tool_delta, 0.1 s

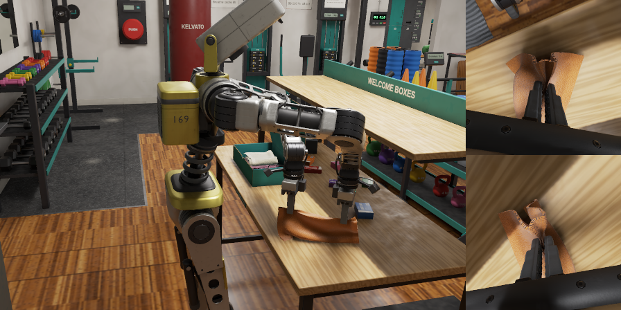R 379 666 1290, 1 100 0, -35 0 -94, 6. L 211 666 1357, 0 100 0, 35 0 94, 6. Base. Camera 750, 1 33 94, 100 -2 0

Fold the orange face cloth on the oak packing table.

R505520485499499517498 L497504486500500516498 B500500500
